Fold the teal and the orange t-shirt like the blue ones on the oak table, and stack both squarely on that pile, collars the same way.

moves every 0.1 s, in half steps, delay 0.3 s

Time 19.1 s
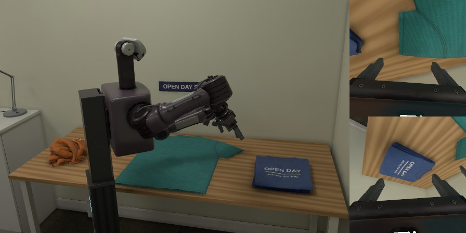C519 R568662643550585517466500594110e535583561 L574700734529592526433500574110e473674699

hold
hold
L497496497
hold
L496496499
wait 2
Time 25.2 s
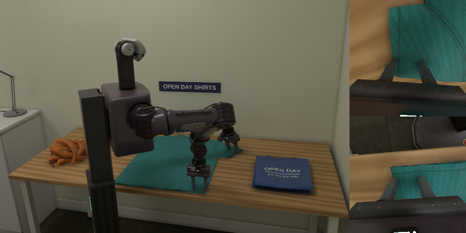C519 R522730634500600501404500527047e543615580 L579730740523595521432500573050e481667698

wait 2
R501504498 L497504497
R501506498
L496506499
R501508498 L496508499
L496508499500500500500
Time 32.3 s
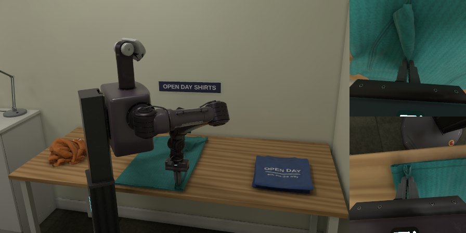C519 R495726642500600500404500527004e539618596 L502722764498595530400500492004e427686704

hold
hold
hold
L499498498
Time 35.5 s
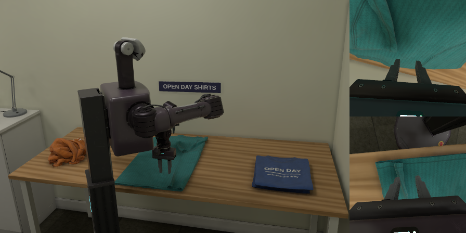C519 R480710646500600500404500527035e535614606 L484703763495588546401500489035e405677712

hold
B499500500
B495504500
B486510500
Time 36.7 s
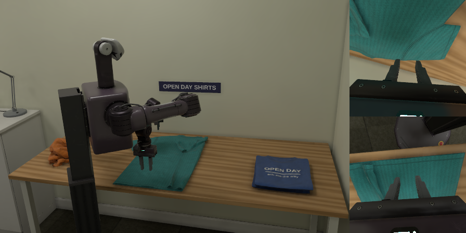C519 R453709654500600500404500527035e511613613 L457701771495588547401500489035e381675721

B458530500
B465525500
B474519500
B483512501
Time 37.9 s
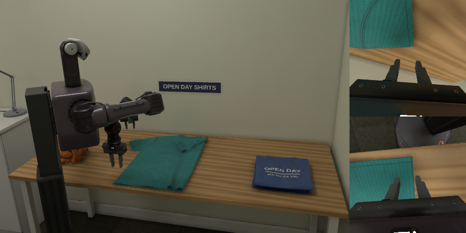C519 R416709664500600500404500527035e471613624 L420701782495588547401500489035e341675733

hold
R501508496 L502510501498496499500
R504516493500500500503 L504522507494492498503
R511526490 L511536513490490497500
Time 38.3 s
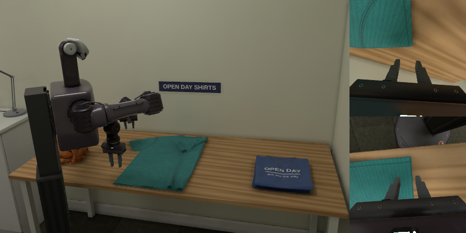C519 R416709665500600500404500527035e470613625 L419701782495588547401500489035e340675733

R514534487500500500505 L514548516488486497505
R516540488 L518556519486482498500
R516542488 L517560521486482498500
R509542490 L511560511488490497500
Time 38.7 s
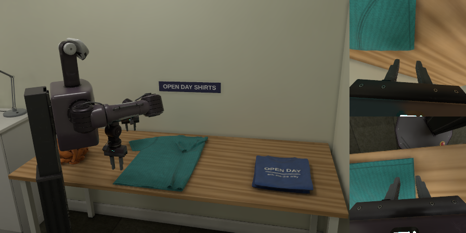C519 R417714663500600500404500527035e471615623 L421707784493591542402501482040e344678731

R502540494 L504556501493496496500
R499532498 L499542498497498497500
R499520498 L499528498496500499500
R499510498 L501514498
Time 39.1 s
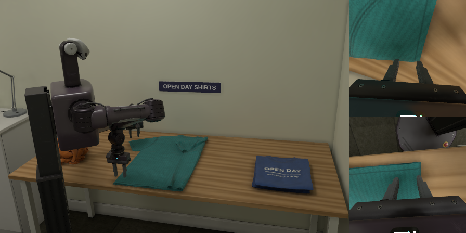C519 R420725661500600500404500527040e472622621 L424723788491595531404500472040e356684724

hold
L499498498
hold
hold
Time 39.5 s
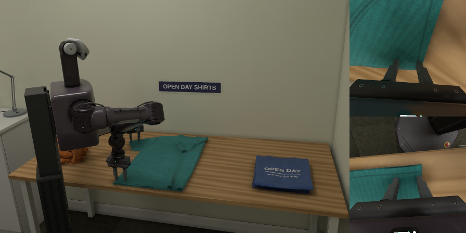C519 R420728661500600500404500527040e471624621 L425727788491595529404500472040e358686722

R498500499 L499500498
R498504499 L499502498
R496506499e495496509 L497504497
R496508499e496500507 L496506499
R496508499 L496508499
R497510497 L497508497
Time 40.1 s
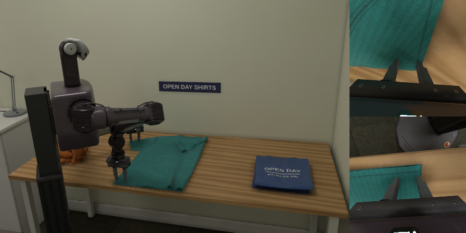C519 R420728662500600500404500527040e471624622 L424727788491595529404500472040e358686721

R497508497 L497506497
R496504499 L497502497
L497502497
L499502498
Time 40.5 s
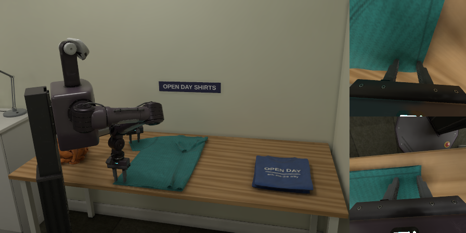C519 R419730662500600500404500527040e471625623 L424730788491595529404500472040e358686720

hold
hold
R501504498499500502493 L501502498500500500493
R503504497499500502490 L504502499500500500490
R505504495 L506502500
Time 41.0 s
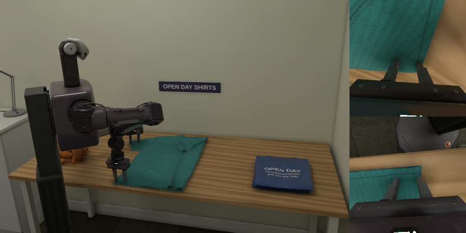C519 R419730662500600500404500527040e470625623 L424730788491595530404500472040e358686720

R507504496500500500490 L506502502
R505504495500500500490 L506502502
R505504495500500500490 L506502500500500500490
R505504495502500501492 L504502499500500500490
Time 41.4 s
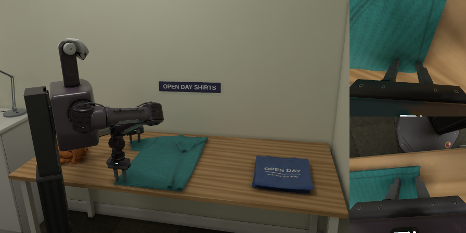C519 R420730661500600500404500527030e471625623 L425730788491595530404500472039e359686720

R505504495502500501490 L504502499500500500490
R505504495 L506502500
R505504495500500500497 L506502502500500500495
R507504496 L506502502
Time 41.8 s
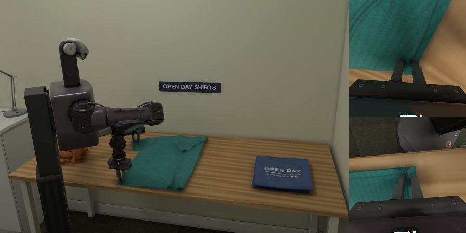C519 R422730661500600501404500527010e471624621 L426730789491595530404500472014e360686721

R507504496 L506502500
R510504494 L506502500
R510504494 L506502500
hold
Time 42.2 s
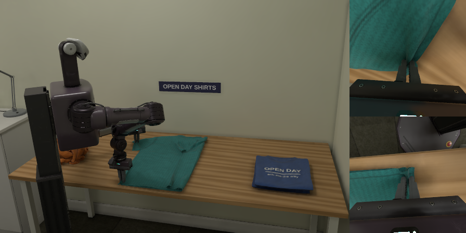C519 R422730661500600501404500527006e472624620 L427730789491595529404500471006e361686721

hold
hold
R503502497 L501494498500502500500
R503498497 L505484497500506500500
R503494497 L507476496502508501495
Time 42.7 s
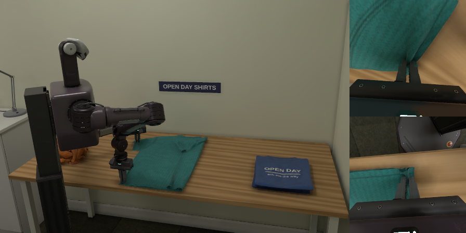C519 R424730661500600501404500527006e472624619 L428730789491595530404500472005e362686722

R503492497 L508470494502508501500
R503490497 L508466494500508500500
R503488497 L512464495501508498500
R503488495 L516464494501510498500
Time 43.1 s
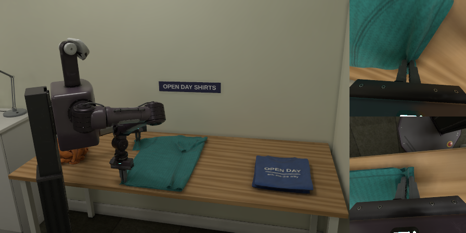C519 R424730660500600501404500527005e473623619 L430726789492595530403500476005e362685723

R505488495 L519462493500510500500
R507488496 L523460492500512500500
R507486496 L527458491500512500500
R507486496 L530458489500512500500
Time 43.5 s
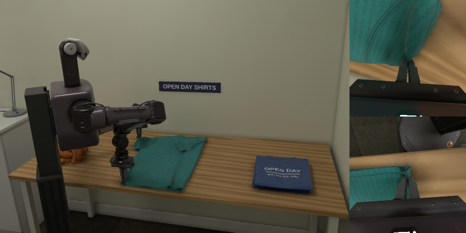C519 R425727660500600501404500527005e473622618 L433719788495595531402500483004e362685725

R510486494 L532458488500514500500
R512486493 L537460487502514501500
R514486493 L541460486502514499500
R514488493 L545462485501516498500
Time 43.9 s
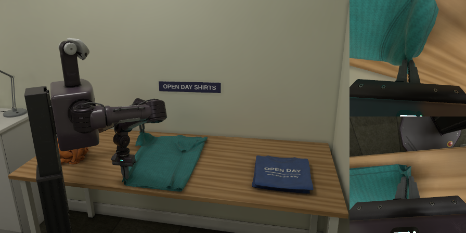C519 R427724659500600501404500527005e474619616 L439710787498595531400500492004e365683728

R514488493e505484489 L550464482500516500500
R516488494e503480488 L555468482500516500500
R519490493e504484485 L555472482500516500500
R519490493e505492481 L557476480501516498500
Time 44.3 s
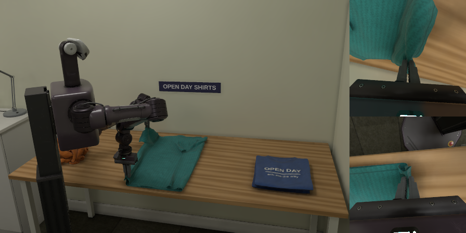C519 R431722658500600501404500527005e475617612 L449702784501595532400500503004e371681731

R519492491e506494479 L561478479501516498500
R519494491e504494485 L563482480501516498500
R519494493 L563488480502516501500
R519496493 L564496478502516501500
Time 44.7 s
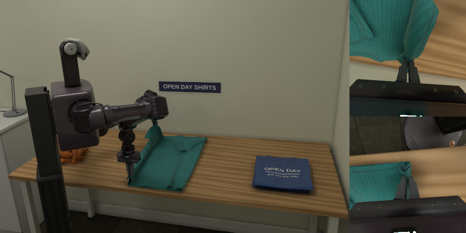C519 R435719657500600501404500527005e476613609 L462696780505595532401500515004e381679733

R521498491 L564498478501516498500
R521500491 L562504477501516498500
R519500493 L561508479501516498500
R517502492 L559514481501516498500
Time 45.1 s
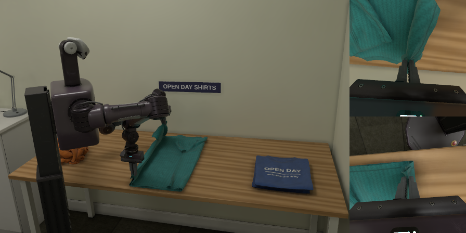C519 R440718656500600501404500527005e478612604 L479695775509595531404500528004e394675731

R519504493 L557518482501516498500
R519506493 L553522481500516500500
R516506494 L550524482502516501500
R512506493 L546526483502516499500
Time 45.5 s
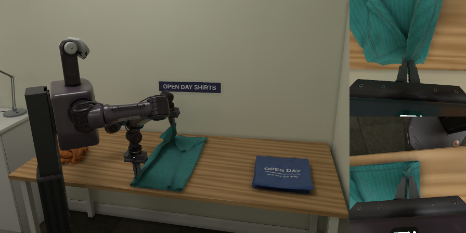C519 R445719655500600501404500527005e478611601 L492698772513594530408500539003e403672727

R512508493 L542530484501516498500
R512508495 L537532485501514498500
R509508496 L534532488501514498500
R507510496 L530532489501512498500
